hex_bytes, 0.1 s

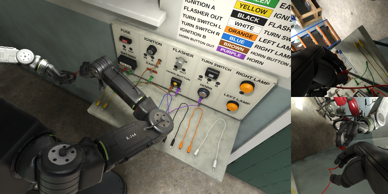R -254 684 560, 4 85 53, -100 -1 9, 22, tips 13 22 104, 20 57 105, 6 57 105, -8 34 55, -18 33 50. L -350 708 572, 81 40 42, -32 -30 90, 7, tips 13 -28 105, 20 -47 105, 5 -48 105, -8 -36 47, -19 -36 42. Base. Camera 868, -1 84 54, 100 1 0

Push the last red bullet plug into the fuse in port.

80A86C7D07248C090BB90800800800800800800800800800800800800800800800800800800800800800FFF800800800800800800800800800800800800800800800800800800
